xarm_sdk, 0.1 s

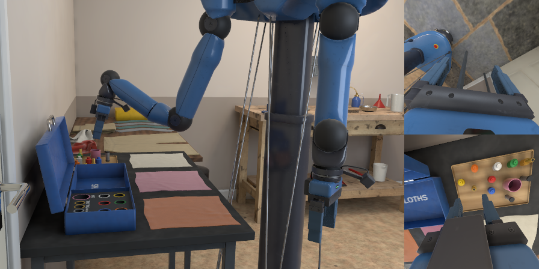R 238 -651 149, 18 -16 -97, -67 -75 0, 46. L 430 320 72, 0 0 -100, 100 0 0, 94. Base. Camera 1352 588 455, -82 -54 -18, -56 83 3
right.set_servo_cartesian([238.4, -651.4, 149.4, -179.9, -14.3, -41.7])
right.set_gripper_position(416)
left.set_servo_cartesian([429.8, 319.8, 72.1, -180.0, 0.1, 90.2])
left.set_gripper_position(850)
base.move(0.0, 0.0, 0.0)

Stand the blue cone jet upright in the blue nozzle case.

right.set_servo_cartesian([213.6, -680.7, 149.2, -179.9, -14.3, -42.7])
right.set_gripper_position(380)
left.set_servo_cartesian([429.9, 319.9, 72.0, -180.0, 0.0, 90.2])
base.move(0.2, 0.0, 0.0)
